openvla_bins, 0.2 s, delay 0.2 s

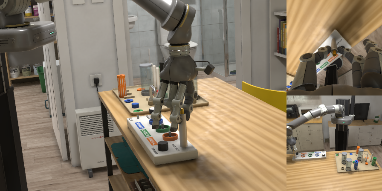R 112 56 1378, 6 97 23, -57 22 -79, 16, tips 0 -21 176, 30 96 176, 0 18 178, -30 94 176. Base. Camera 534, -7 -97 -25

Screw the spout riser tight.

128 128 128 134 200 147 1 128 128 128 128 128 128 128 128 128 128 128 128 128 128 128
